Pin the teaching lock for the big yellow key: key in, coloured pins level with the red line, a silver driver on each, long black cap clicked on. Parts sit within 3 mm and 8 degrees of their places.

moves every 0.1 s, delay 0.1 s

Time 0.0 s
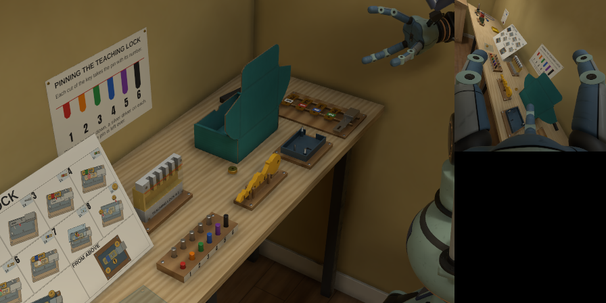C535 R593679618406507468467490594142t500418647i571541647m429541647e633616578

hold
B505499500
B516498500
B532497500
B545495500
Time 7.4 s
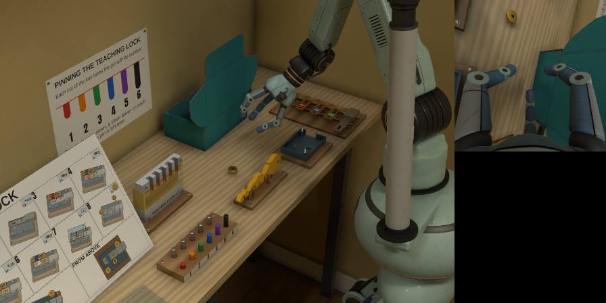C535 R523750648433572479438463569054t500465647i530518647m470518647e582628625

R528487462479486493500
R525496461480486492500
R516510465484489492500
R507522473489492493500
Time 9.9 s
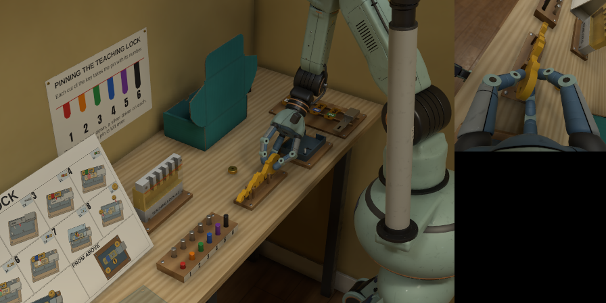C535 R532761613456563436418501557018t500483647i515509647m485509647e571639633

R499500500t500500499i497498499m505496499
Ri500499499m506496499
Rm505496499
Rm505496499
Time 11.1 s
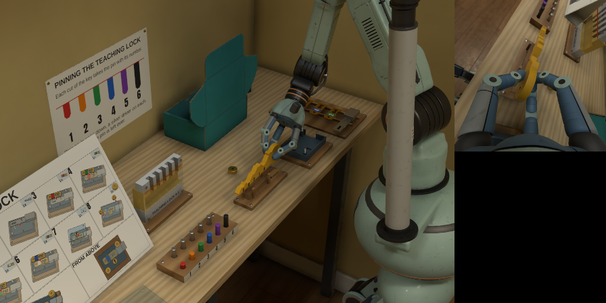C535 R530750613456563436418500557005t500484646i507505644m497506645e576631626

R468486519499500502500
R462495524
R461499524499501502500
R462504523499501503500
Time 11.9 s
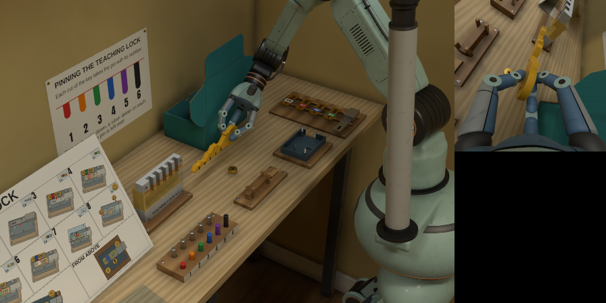C535 R501753632453560435418498557005t500484646i507505644m497506645e563645635

R489512508
R495506503
hold
R500500500
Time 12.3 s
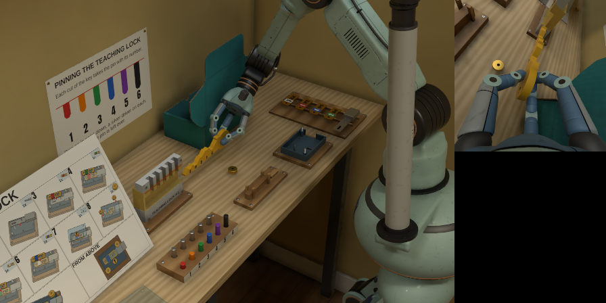C535 R498756634453560435418497557005t500484646i507505644m497506645e561648637

hold
hold
R498501498498499500500
R496502497497499499500
R495502496496499498500
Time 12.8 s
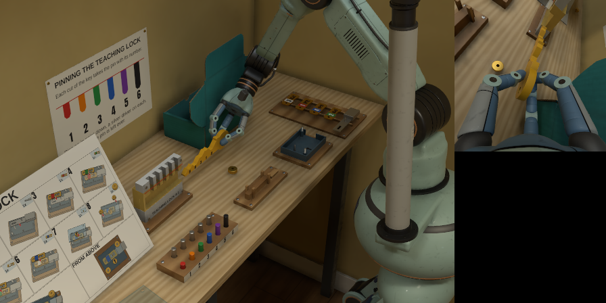C535 R497756633453559434418498557005t500484646i507505644m497506645e560649637

R495501495496499499500
R495501494
R494500491
R492500486501500501500
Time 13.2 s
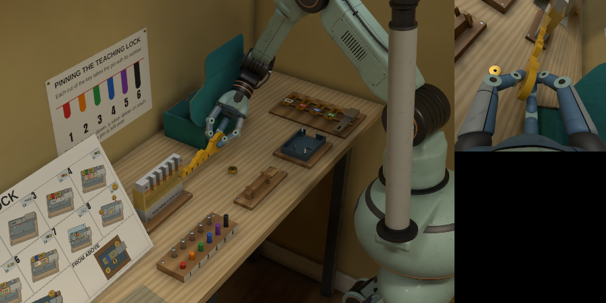C535 R495757631455557431417501556005t500484646i507505644m497506645e558651637

R489500482502500503500
R486500479503500504500
R484499475502500504500
R482499474
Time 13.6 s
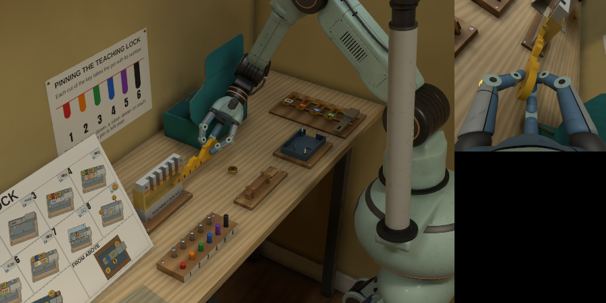C535 R488757621452557433417496556005t500484646i506506644m497506645e555649632

R482500473
R482500474
R482500474
R483500475
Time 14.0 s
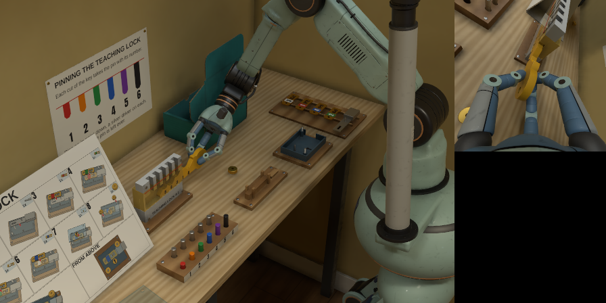C535 R482757611452557433417495556005t500484646i506506644m496506645e552649627

R485501478
R489500484
R493500490
R496500495
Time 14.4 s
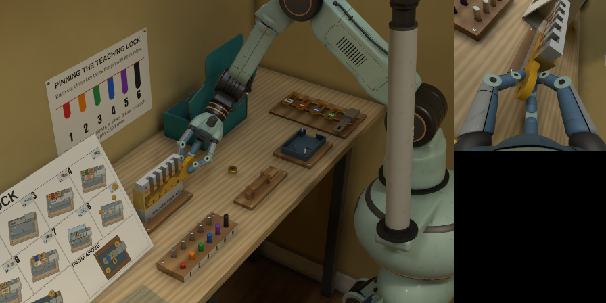C535 R476757602452557433417495556005t500484646i506506644m496506645e548649622

hold
hold
R499500500501500500500t500514493i486491491m515489489
Rt500500501i499500500m501500500
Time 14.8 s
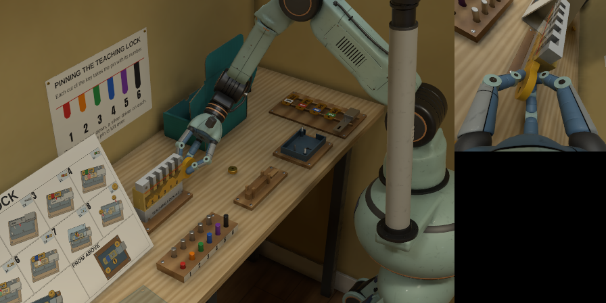C535 R476757602452557433417495556005t500484646i506506643m496505645e548649621

Rt500498500i502501500m498501500
Rt500496500i503502500m497502500
R500501500t500490499i510505501m487507500
Rt500489499i512505502m485506501
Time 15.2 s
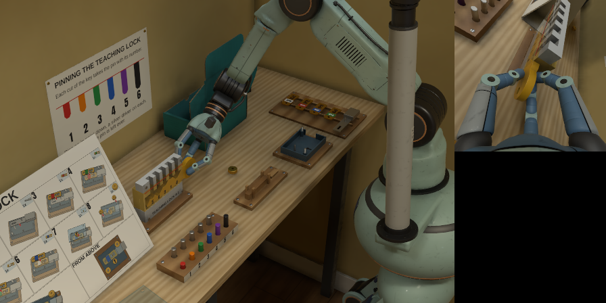C535 R475757602452557434417495556011t500480647i509507644m493507645e548649621

Rt500493500i511505502
Rt500500501i507503501m492502501
Rt500503500m496501500
Rt500499500i505502501m495502500
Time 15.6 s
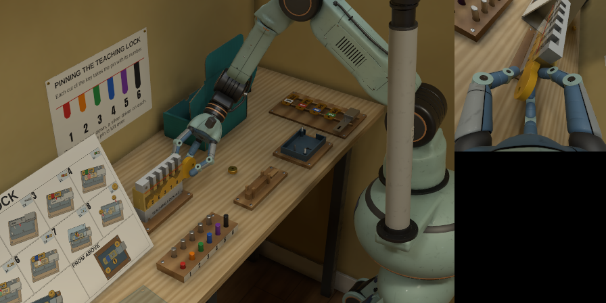C535 R476757602452557434417495556034t500472647i520513646m479513647e548649621

R499500500t500498500
R498500501
Ri503501500
Ri504502500
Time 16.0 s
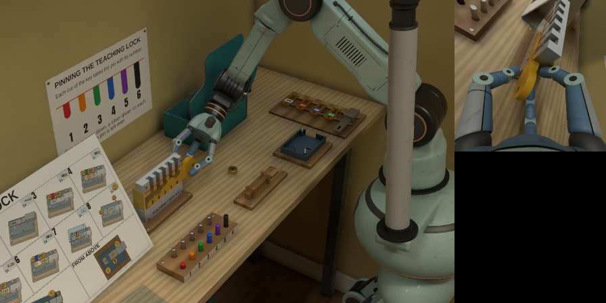C535 R475757603452557434417495556040t500471647i523513646m475515647e548649621

hold
Ri504502501
R501499500i504502501
R504494505
R509487510i504501501
R517479516501499500500i500500501
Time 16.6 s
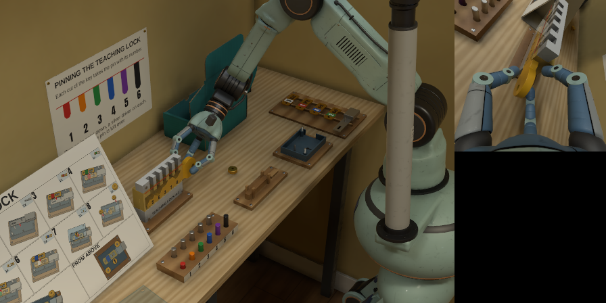C535 R477754605452557434417495556043t500471647i527515647m475515647e550647622

R522473516503497500500t500506500i495497500m504497500
R523472498509491499500i491495500
R521476477515486498500t500506500i494497500
R517484464519482497500t500504500i495497500m504498500
